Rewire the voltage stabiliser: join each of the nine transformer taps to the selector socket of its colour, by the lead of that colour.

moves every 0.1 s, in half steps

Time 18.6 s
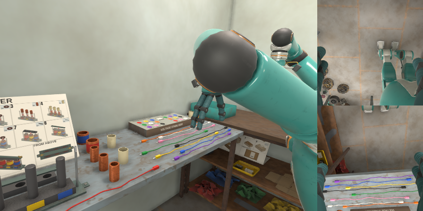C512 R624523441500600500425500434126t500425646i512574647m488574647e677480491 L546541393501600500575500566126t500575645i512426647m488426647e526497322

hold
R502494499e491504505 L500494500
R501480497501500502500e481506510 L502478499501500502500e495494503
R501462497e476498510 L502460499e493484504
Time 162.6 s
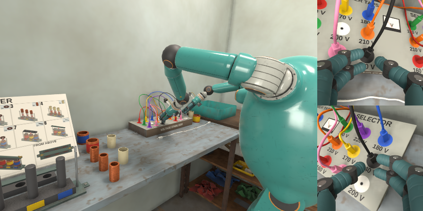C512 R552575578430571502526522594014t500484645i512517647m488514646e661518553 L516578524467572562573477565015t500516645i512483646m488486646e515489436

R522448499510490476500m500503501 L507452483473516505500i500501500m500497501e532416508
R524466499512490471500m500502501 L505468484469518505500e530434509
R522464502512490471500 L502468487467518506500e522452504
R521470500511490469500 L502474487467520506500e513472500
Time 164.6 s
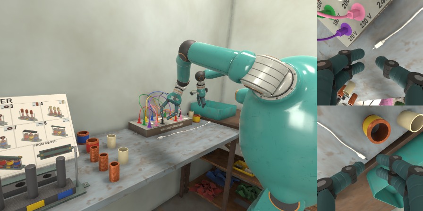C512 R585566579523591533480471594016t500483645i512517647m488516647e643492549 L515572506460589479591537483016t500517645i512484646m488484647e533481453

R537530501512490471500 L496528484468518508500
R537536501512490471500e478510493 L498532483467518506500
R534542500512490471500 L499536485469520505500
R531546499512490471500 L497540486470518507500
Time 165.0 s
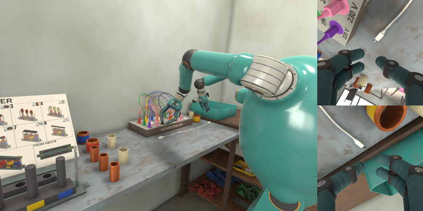C512 R593574580539581544467468589016t500483645i512517647m488516647e638494548 L515579503452580465586534462016t500517645i512484646m488484647e538490459

R529554498509490475500 L498542488472516508500
R522554499509492479500 L499540489476514506500
R516548501506496486500 L499534494486510503500
R507536501 L498526496
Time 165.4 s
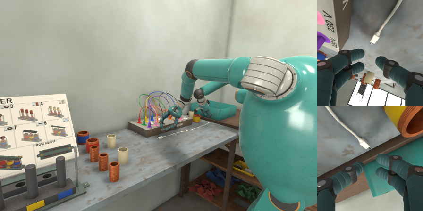C512 R598584580548573549459469586016t500483645i512517647m488516647e634502547 L514586501446573458581531450016t500517645i512484646m488484647e543500463

R502520499 L499512498
hold
hold
hold
R507508505498498501500 L496510497
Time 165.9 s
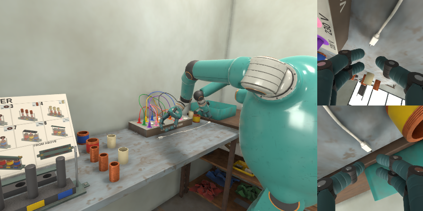C512 R598586580547573550459469586016t500483645i512517647m488516647e633504546 L514587500446573458581531450016t500517645i512484646m488484647e543501463

R513518511498496501500 L491520496500498500500
R519530515500490500500 L487532493500496500500e493538495
R519536515501488502500 L487538493501494502500e494544494
R513538511499488503500 L489538492
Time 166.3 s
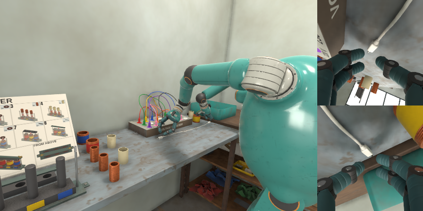C512 R601591583544573552454469583016t500483645i512517647m488516647e636506548 L512594499447573457582531453016t500517645i512484646m488484647e542508462

R508536507498492501500 L495534496
R505526504500496500500 L497524499500500500500
R503518501t500504500i500495500m500496500 L498516501t500496500i500503500m500504500
R500510500t500505500i500494500m500495500e495500498 L500514500i500504500m500505500
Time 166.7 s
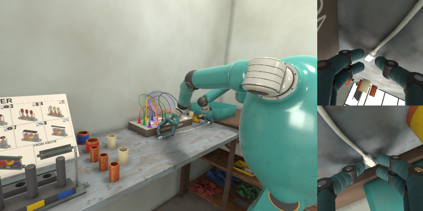C512 R602597584542574553451469581014t500485645i512516647m488516647e637509548 L511598498447573456583532453014t500515645i512484646m488484647e543513462

R499510503m500495500 Lt500497501i500504500
Rt500503501i500494500m500495500 Lt500498501i500504500m500505500
Rt500497501i500499500m500495500 Lt500504502i500499500m500505500
Rt500497501m500495500 Lm500505500
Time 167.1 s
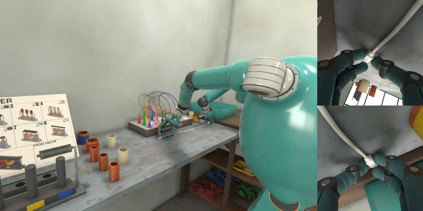C512 R603597583542573553451469581005t500489645i512512647m488510647e637509548 L512599498447573456583531453005t500510644i512486647m488490647e544513463

R499506503m500495500 L495508503m500505500
Rt500506498i500493497m500495497 Lt500497499i500506498m500504498
Rt500520490i500482492m500486492 Lt500482491i500517493m500514492
Rt500531480i500472485m500478486 Lt500471482i500526487m500523486
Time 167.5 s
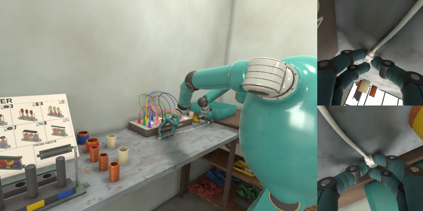C512 R603597584542573554451469581000t500491644i512512647m488503644e637509548 L511599498447573456582532453001t500509644i512487646m488494646e543513463

R498504501t500532478i500469483m500478486 Lt500469479i500528486m500525485
Rt500529480m500483489 Lt500472481i500529485m500518489
R498500501t500527481i500468482 L499502503
R496484502t500527482m500485491 L498486501
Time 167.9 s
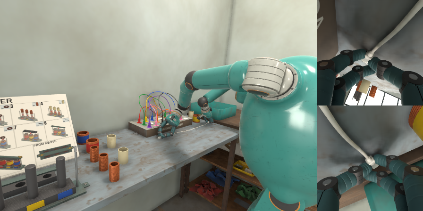C512 R603597584542574554451469581000t500494642i512513647m488497641e637509548 L511599498447573456582532453000t500506642i512487646m488503641e543513463

R496460502498500501500 L496464502502498499500
R495432503497504511500t500523486i500471485m500489493 L492434502511492499500t500476484i500529485m500514491
R494418501492510520500t500517491i500475488m500493496 L492420502521486498500t500481489i500525488m500510494
R492424502488512524500t500512495i500479491m500497499 L488426504528482497500t500486493i500521491m500506497
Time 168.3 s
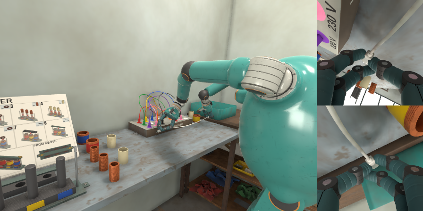C512 R601585584537578550456467584000t500494643i512513647m488497641e643500550 L510587499450577460585535460000t500505642i512486646m488503641e538500460

R489434501485512526500t500509496i500482492m500499500e545452508 L485436506531480495500t500492496i500516493m500502499
R488444502485512526500t500510495m500498499e541460505 L483446507531478495500t500491496
R485450501487512527500e539470504 L483450507531478495500
R485458501487512527500 L483460507529480496500
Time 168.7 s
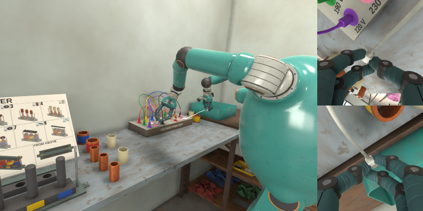C512 R598572584524589539470469590000t500492643i512513647m488499643e652491552 L507574501458586472591539483000t500507643i512486646m488501643e530487452

R482460500487512527500 L481462508530480497500
R482464500487512527500 L481466510532480497500
R481470499485512528500 L481470510532480497500
R483474498485512528500 L482476509531478495500
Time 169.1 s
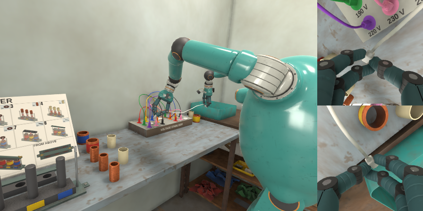C512 R594564584508596528484473595000t500492643i512513647m488499643e659488552 L503567503463592487592538506000t500507643i512487646m488501643e524480444

R481476499485512528500 L481476512531478495500
R478478498483512527500 L481478515530478493500
R478480498482514525500 L481480515529478491500
R476484497479514525500 L481484515528476492500e487490475
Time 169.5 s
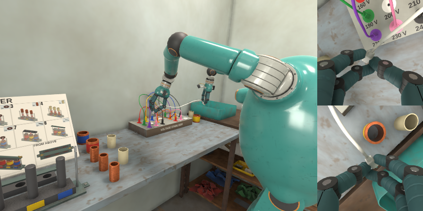C512 R589559583491598516498484599000t500492643i512513647m488499643e665489553 L499562506469595502591529529000t500507643i512487646m488501643e519477436

R472486494478516523500 L482488517527476490500e489492479
R471490493478516523500 L485490519527476490500
R468494490478516523500t500511495i500481492 L486494521527474490500
R464494487478516523500e501508502 L491494525527474490500
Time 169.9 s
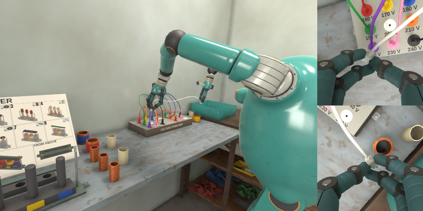C512 R582556581475597502511501599000t500492643i512513647m488499643e666491553 L496559511474595515585515551000t500507643i512487646m488501643e517476432

R462498484478518523500 L494498528525474491500
R458502481480518522500 L495502530525474491500
R457506480481518524500 L499502532526472493500
R455510479484518525500 L503510532527472495500
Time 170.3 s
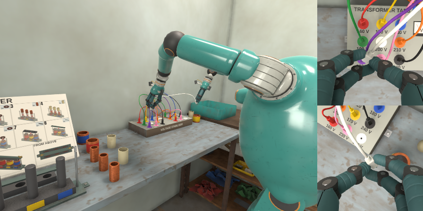C512 R573556577459591492523519596000t500492644i512512647m488499642e666494554 L495559518475593528573499568000t500507643i512487646m488501643e516477432

R457514478485518524500 L508516532526476498500
R454520477488518524500 L508518532528476501500
R457526478492516527500 L507522530530476502500t500488494i500515494m500504498
R465528480497514529500 L504526525531478506500
